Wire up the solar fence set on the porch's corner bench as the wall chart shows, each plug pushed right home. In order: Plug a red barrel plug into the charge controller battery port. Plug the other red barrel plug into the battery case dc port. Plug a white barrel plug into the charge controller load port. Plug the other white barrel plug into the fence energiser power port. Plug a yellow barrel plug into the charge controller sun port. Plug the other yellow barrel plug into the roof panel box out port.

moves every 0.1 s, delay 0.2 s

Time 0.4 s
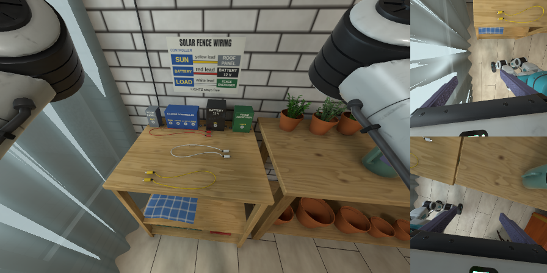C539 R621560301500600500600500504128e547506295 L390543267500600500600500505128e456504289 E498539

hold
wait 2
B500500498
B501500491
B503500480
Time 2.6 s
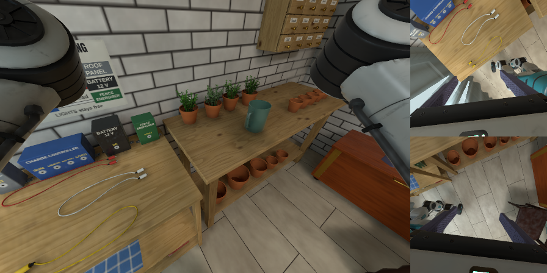C539 R621560300500600500600500504128e548506295 L390543268500600500600500504128e455507290 E498539

B504500469
B503500480
L499500499 B502500491
R499499501
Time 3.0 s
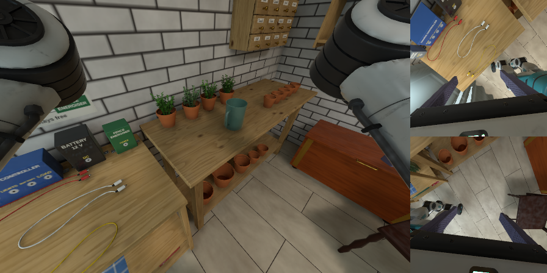C539 R621560301500600500600500504128e547506295 L390543267500600500600500504128e455507290 E498539

hold
hold
hold
hold
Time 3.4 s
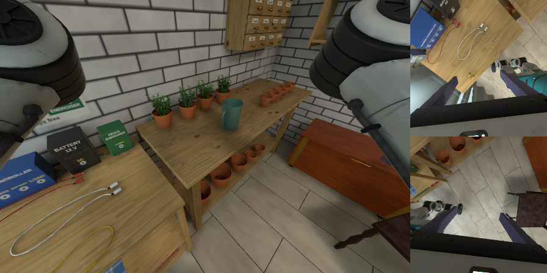C539 R621560301500600500600500505128e548506295 L390543267500600500600500504128e455507290 E498539

E504500
E524499
E555497
E585495
E601495
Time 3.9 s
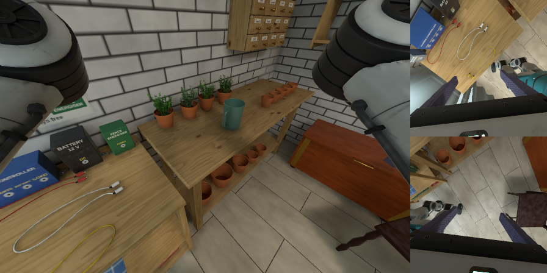C539 R623560298500600500600500502128e549506294 L391543270500600500600500502128e456507291 E499539

E596495
E571496
hold
hold
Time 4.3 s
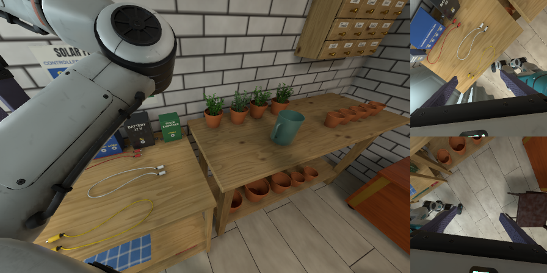C538 R640560246500600500593500463128e571507270 L416543310500600500593500463128e484507304 E522538

hold
hold
hold
hold
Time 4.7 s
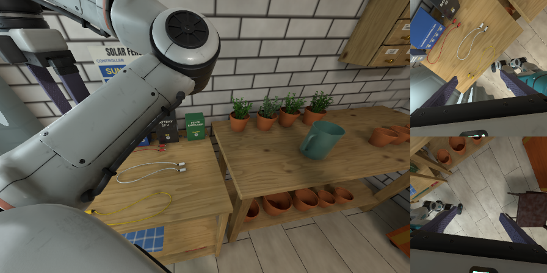C537 R641561227500600500587500451128e576507260 L428544320500600500587500451128e495507306 E530538

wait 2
L498500500500500501500
L496499500500501502500
L493498500500501503500e497504505
L490497500499501504500e495508509
L487497500499502505500e495509509
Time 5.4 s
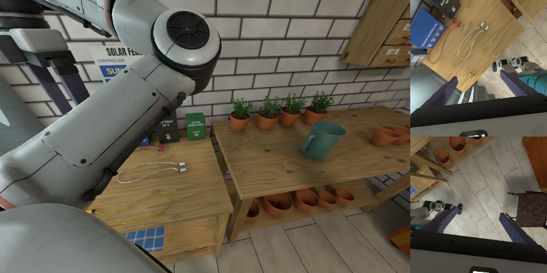C537 R641561227500600500587500451128e576507260 L427543320498600500587502450128e495507306 E530538

L484496499499502506500e494510510
L482495498498502508500e493512512
L479493498497503510500e493515513
L477491497496504511500e491517514
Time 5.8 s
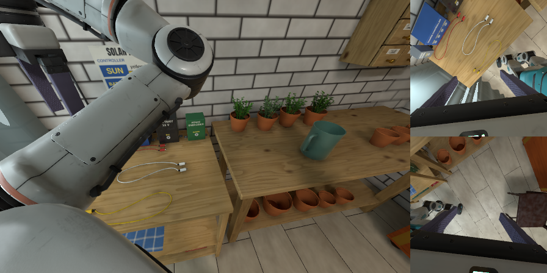C537 R641560227500600500587500451128e576507260 L420541320489599499585508448128e492511310 E530538

L476488496495504512500e490519514
L475485496494505514500e487521515
L475482495492505515500e486523515
L476479494490505517500e484526515
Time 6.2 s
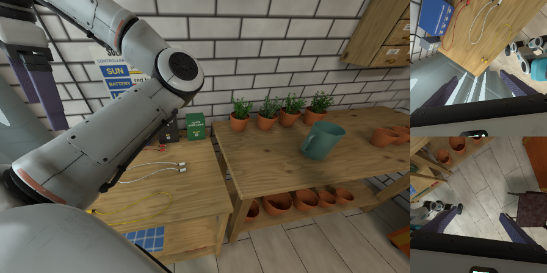C537 R641561227500600500587500451128e576507260 L410537318472596493579519442128e488518316 E530538

L477476494488506518500e482529515
L479472494486507519500e480531514
L483468494483506520500e476531513
L488464496480505521500e475535511
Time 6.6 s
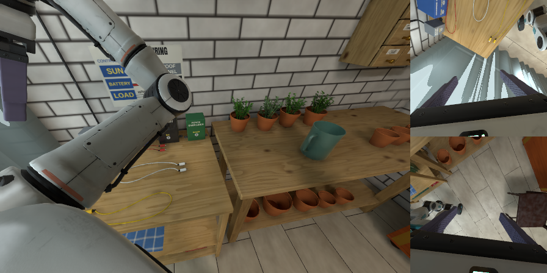C537 R641561227500600500587500451128e576507260 L399527316447583482567528431128e481530322 E530538

L493461498478505522500e472535509
L500459501476503522500e468535507
L507458504475501524500e466535504
L515459508476498527500e462536501
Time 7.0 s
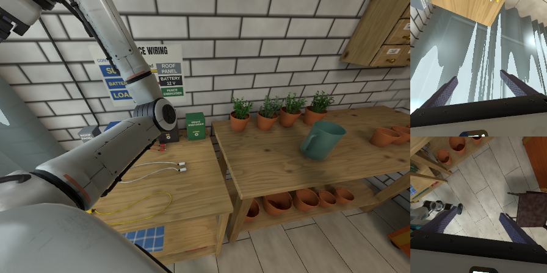C538 R641560227500600500587500451128e576507260 L395509314422552466551523417128e470544327 E530538

L523461511479495530500e457534498
L529465514484493534500e453531495
L534471517492493538500e449526491
L538478519498497542500e446520488
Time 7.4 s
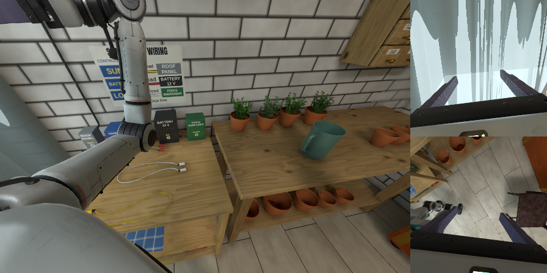C537 R641561227500600500587500451128e576507260 L403492319412500452548514413128e453560328 E530538

L539485520503502545500e446515485
L541493522505508547500e446508483
L542502525504513548500e447501481
L542512528501518548500e448496478
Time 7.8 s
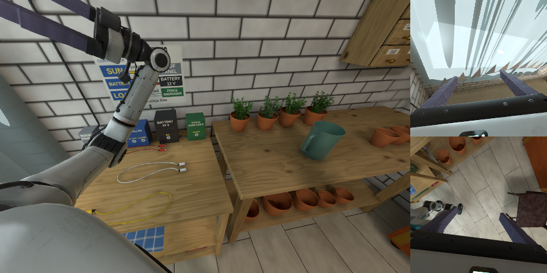C537 R641561227500600500587500451128e576507260 L421483328432446450531540414128e430570323 E530538

L541522530496522547500e449489476
L538532532491524545500e453483476
L534540535484526542500e457478475
L529544540476525538500e461472475
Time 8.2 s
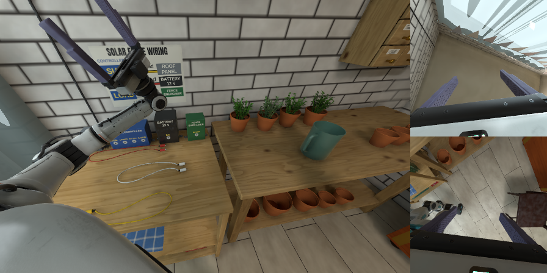C537 R641561227500600500587500451128e576507260 L440491341476409467471539413128e406568313 E530538

L524545548467521533500e466465477
L521547559458514528500
L518548565454505523500
L516548560458497519500
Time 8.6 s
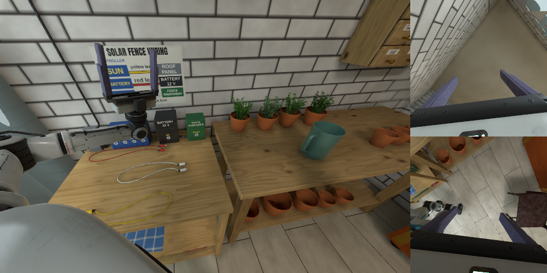C537 R641561227500600500587500451128e576507260 L452511361525404511435475428128e389555302 E530538

L515548550464493518500
L516550539469492520500
L517552527473493523500
L516552517478495526500e495485491
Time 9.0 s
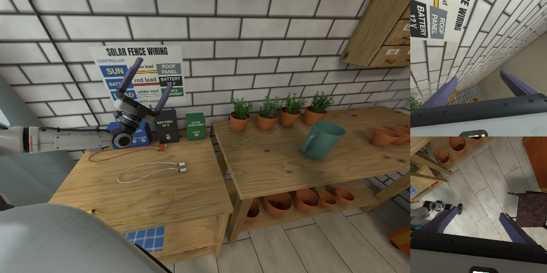C537 R641561227500600500587500451128e576507260 L458533386548439563453422459128e382541295 E530538

L514551509483498528500
L511550503487500531500
L508550499491502533500
L504546496495505534500
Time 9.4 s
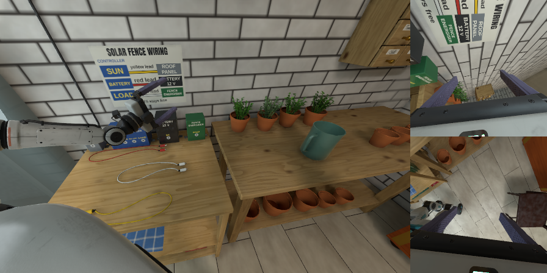C537 R641561227500600500587500451128e576507260 L465557393559484579493401485128e380534291 E530538

L500542494497507535500e498494495
L496539492499509535500e499497497
L493535491501512534500e499498498
L491532491502514532500
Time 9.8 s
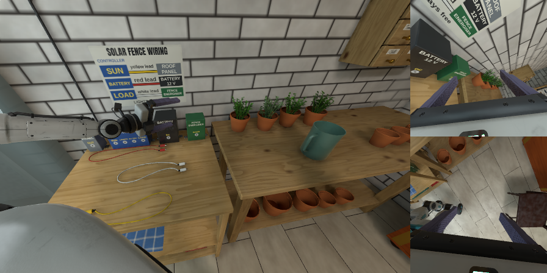C537 R641561227500600500587500451128e576507260 L466577391563523574543410491128e379530289 E530538

L489528491502515530500
L488523491502517528500e501501502
L488519490503518525500
L488517489503518523500
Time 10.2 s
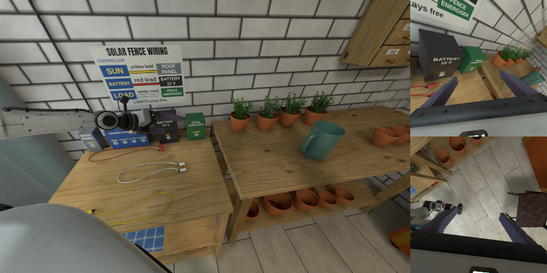C537 R641561227500600500587500451128e576507260 L462590387560551562576441474128e379530288 E530538

L488513490503517521500
L488511490502517519500
L489509490502518516500
L489507490501518514500
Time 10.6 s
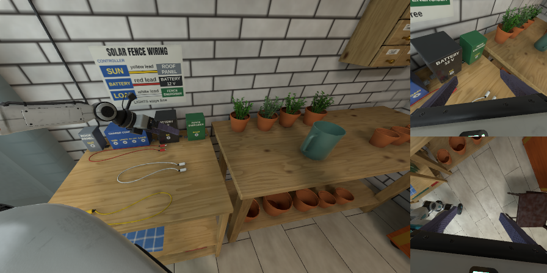C537 R641561227500600500587500451128e576507260 L456597382555568548581470450128e379530289 E530538

L489506490501516513500
L490504490501516512500
L491503490501515510500
L491503490500514508500
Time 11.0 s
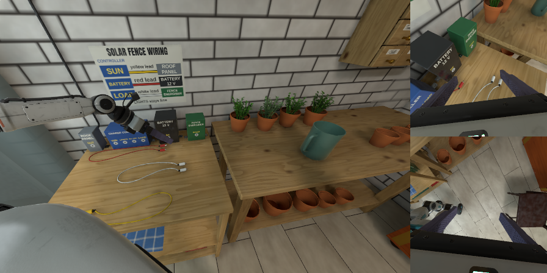C537 R641561227500600500587500451128e576507260 L451600377550579536569488429128e379532290 E530538

L491502491500513507500
L493501491500512506500
L494501492500511506500
L494500493500509505500
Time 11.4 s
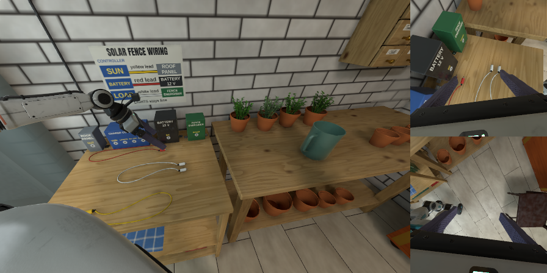C537 R641561227500600500587500451128e576507260 L447601373547585526553497415128e379533291 E530538

L495500494500508503500
L496500495500507503500
L497500496499505502500
L498499498499503501500
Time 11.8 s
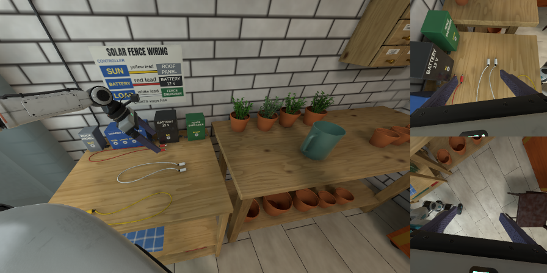C537 R641561227500600500587500451128e576507260 L445601370544588519541500409128e380533291 E530538

L499500499500502501500
L499501499
hold
hold
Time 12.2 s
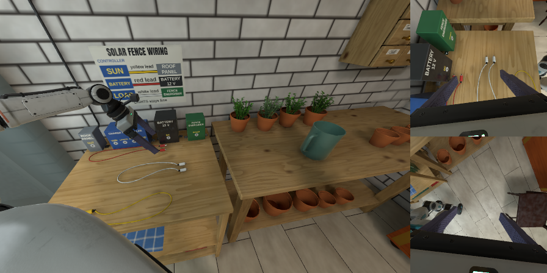C537 R641561227500600500587500451128e576507260 L444601369543589517536500407128e380534291 E530538

L499504504500500500460
L498509509500500500460
L497517517500500500460
L495523526
L495529532500500500460
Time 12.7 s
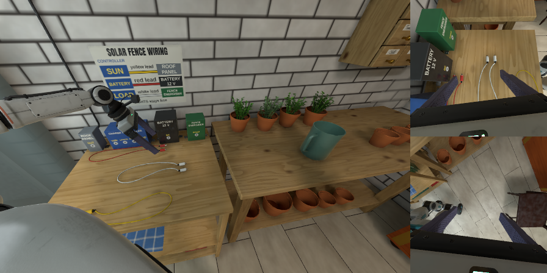C537 R641561227500600500587500451128e576507260 L444603371543589517536500407128e380536293 E530538

L494532534500500500460e521540521
L494532532501499501460
L494529528501499501477
L496519520
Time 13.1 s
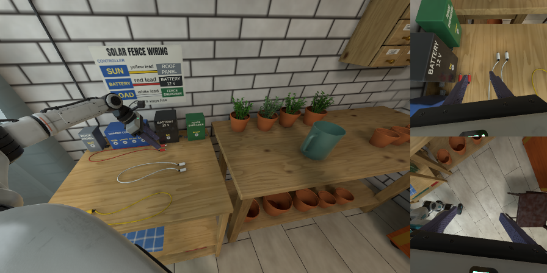C537 R641561227500600500587500451128e576507260 L441615384544588516536499407054e388550302 E530538

L498511512
L498505506
hold
hold
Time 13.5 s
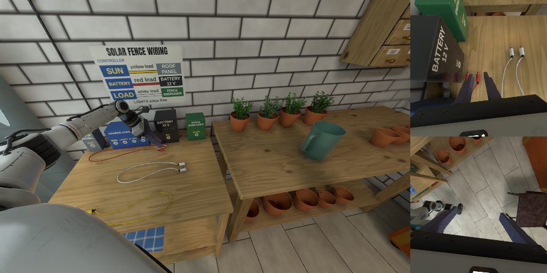C538 R641561227500600500587500451128e576507260 L440624393544589516536499407031e396559308 E530538

hold
hold
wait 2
L500505500
L500512500
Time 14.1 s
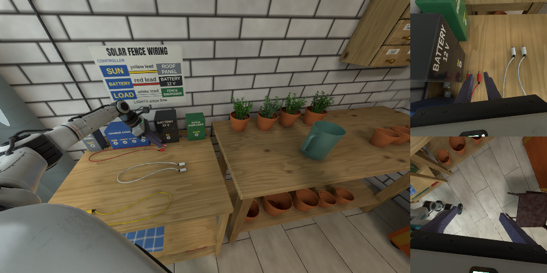C537 R641561227500600500587500451128e576507260 L439625393543589517536500407031e396559308 E530538

L500519501499500500500
L500522501
L501519501500499500500
L500514500
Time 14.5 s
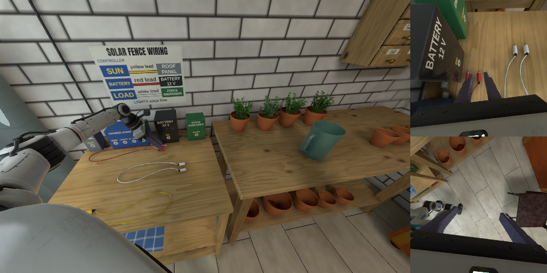C537 R641561227500600500587500451128e576507260 L439630393543589516536500407031e397561309 E530538

L499507500
hold
hold
L500500500500500501469
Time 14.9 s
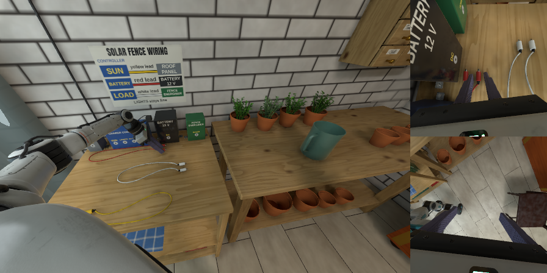C537 R641561227500600500587500451128e576507260 L439636393543589517537499407031e399564309 E530538

L500500500
hold
hold
hold
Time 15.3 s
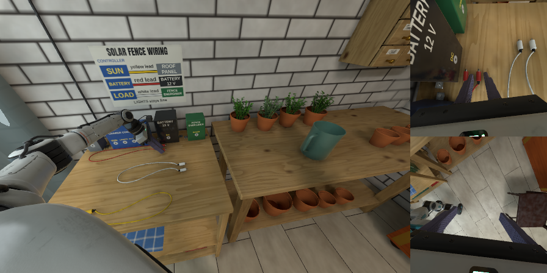C537 R641561227500600500587500451128e576507260 L439636393542589517537500407021e399564309 E530538

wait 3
L499494498
L497487495
L494476491
L491468488500498499500
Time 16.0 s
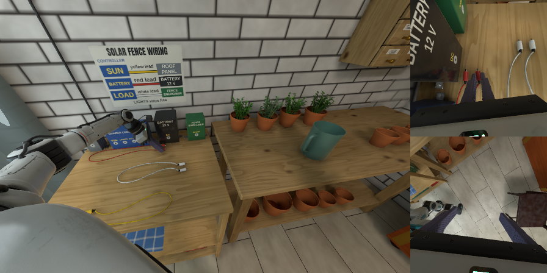C538 R641561227500600500587500451128e576507260 L439635393542589517537500407013e398563308 E530538

L486470489500492499500
L484479491499487499500
L484489496499484499500
L484497500500483500500
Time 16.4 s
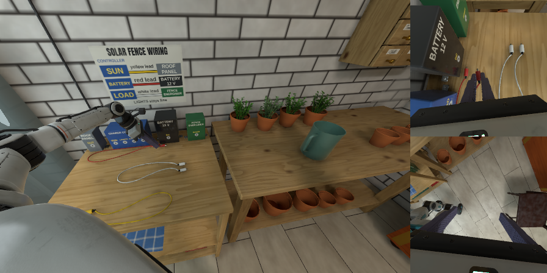C537 R641561227500600500587500451128e576507260 L435623389541589520543500410013e389555303 E530538

L484501500500483500500
L484501500500482500500
L484501500500482500500
L484501500500482500500
